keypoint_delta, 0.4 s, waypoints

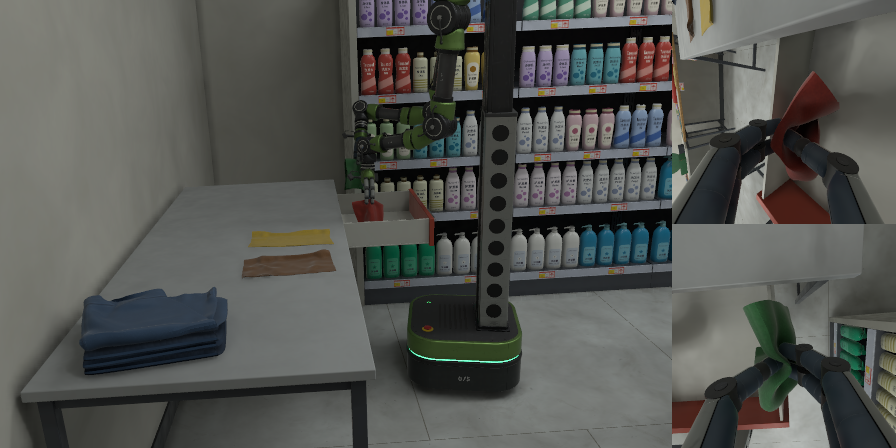R 79 540 2694, -13 99 -1, -7 0 100, 0, tips 0 -9 144, 12 3 146, -12 3 146. L 107 629 2307, -1 71 -71, -7 71 70, 0, tips 0 5 144, 12 -8 146, -12 -8 146. Base. Camera 1452, -1 30 95, 100 4 0

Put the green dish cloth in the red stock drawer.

R500500500500500496500500505t500526485i500478488m500479488 L500529500501498498501498499t500474483i500522489m500521490 B500500500
